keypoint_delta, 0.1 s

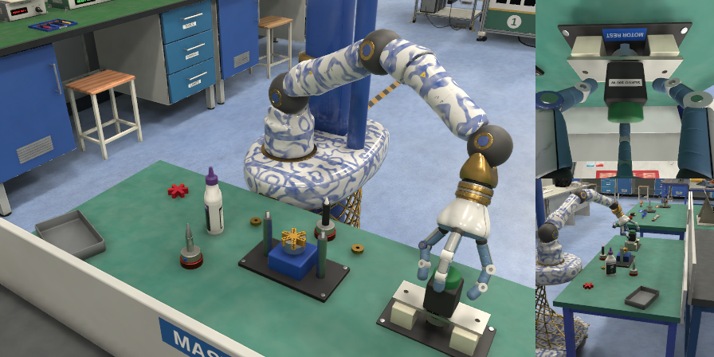R 303 611 683, -32 82 -48, 48 -30 -83, 84, tips 0 -50 146, 44 25 147, -43 25 147. Base. Camera 715, -1 50 86, 100 1 0

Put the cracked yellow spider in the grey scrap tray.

R501497502503498496498501503t500503500i497498500m502499500 B500500500
